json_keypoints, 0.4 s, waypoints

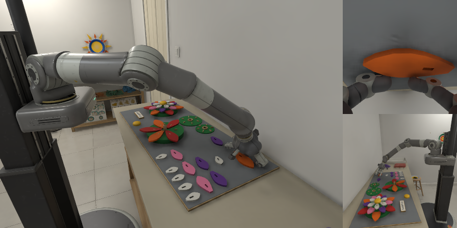R 833 -104 20, 44 28 -85, -35 93 12, 24, tips 0 -25 158, 30 125 157, 0 22 160, -30 125 157. Base. Camera 362 -762 563, 15 91 -39, 98 -18 -3
{"arm": {"points": [780.1, -136.8, 122.1, 840.5, -123.9, 16.8, 825.2, -83.1, 22.2], "thumb": [0.0, -24.7, 157.9], "index": [30.3, 124.6, 156.9], "middle": [0.0, 22.5, 160.0], "ring": [-30.3, 124.7, 157.0]}, "base": [0.0, 0.0, 0.000]}

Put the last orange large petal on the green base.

{"arm": {"points": [778.4, -138.1, 125.2, 840.5, -130.5, 19.1, 821.2, -79.1, 25.9], "thumb": [0.0, -32.7, 157.9], "index": [30.3, 124.7, 156.8], "middle": [0.0, 31.6, 160.1], "ring": [-30.3, 125.1, 156.4]}}
